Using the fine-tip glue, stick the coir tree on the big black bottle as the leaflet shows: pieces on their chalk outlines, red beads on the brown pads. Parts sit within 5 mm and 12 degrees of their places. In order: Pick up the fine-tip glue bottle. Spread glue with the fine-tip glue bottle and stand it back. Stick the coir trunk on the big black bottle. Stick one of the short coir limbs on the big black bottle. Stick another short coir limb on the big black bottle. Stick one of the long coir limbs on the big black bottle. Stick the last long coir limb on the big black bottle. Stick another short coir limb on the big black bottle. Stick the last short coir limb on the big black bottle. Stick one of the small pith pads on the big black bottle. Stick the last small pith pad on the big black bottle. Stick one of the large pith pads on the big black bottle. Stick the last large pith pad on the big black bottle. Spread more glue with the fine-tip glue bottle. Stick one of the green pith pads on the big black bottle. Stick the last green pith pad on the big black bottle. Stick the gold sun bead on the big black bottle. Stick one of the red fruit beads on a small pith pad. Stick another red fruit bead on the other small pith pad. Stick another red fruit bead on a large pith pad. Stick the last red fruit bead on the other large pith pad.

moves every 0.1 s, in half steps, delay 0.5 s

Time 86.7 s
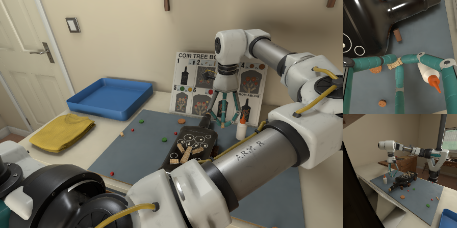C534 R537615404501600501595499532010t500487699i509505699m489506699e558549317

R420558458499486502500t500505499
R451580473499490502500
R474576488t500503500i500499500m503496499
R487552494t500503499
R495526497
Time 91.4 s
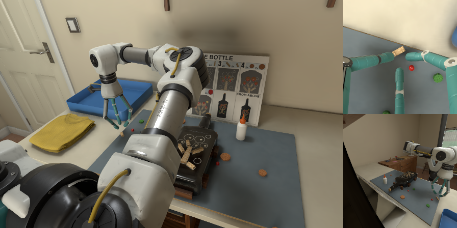C534 R434628427501600499557500582023t500482700i515509700m484509700e502550371

hold
hold
hold
hold
R498520499500498500500
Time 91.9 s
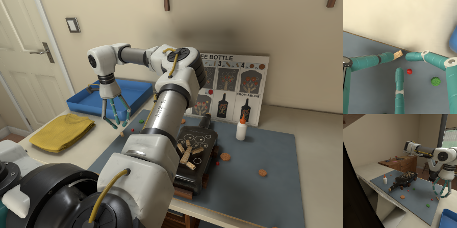C534 R434629428500600500557500582023t500482700i515509700m484509700e503550371

R498540499500496500500
R500552500
R500546500500496500500
R498536499
R496526500
R497516501
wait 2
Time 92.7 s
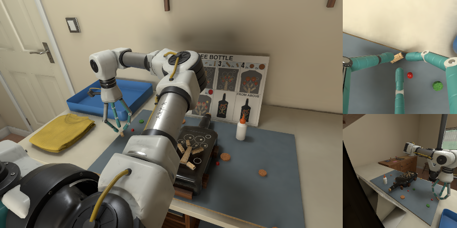C534 R434634428500600500556500583023t500482700i515509700m484509700e503553372

Rt500506500i496497500m505498500
hold
Rt500506500i496497500
Rt500502499i498499499
Rt500505498i493496497m506496498
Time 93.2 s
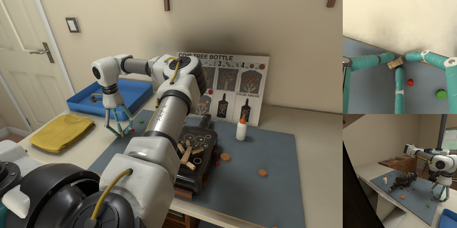C534 R434639428500600500555500584023t500482700i515509700m484509699e503556373

Rt500505498i492496497
Rm507497498
Rt500505499i496498499
Rm506496498
hold
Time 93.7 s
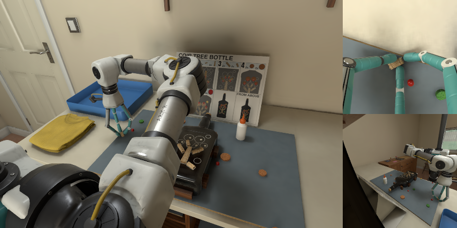C534 R434639428500600500555500584014t500487699i513506700m488507699e503556373

Rt500504499m505496498
hold
R498498499
R499486497e498486499
R503470495500504500500e503478495
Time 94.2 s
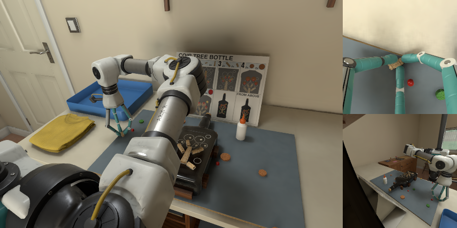C534 R434639428500600500555500584010t500489699i509504698m489507699e503556373

R529448481501514498500
R559436464500526500500
R594434446500540500500m505495498
R616436434500550500500
R627442427500562500500
R631446425500568500500e612464406
R632452423497574501500e605466399
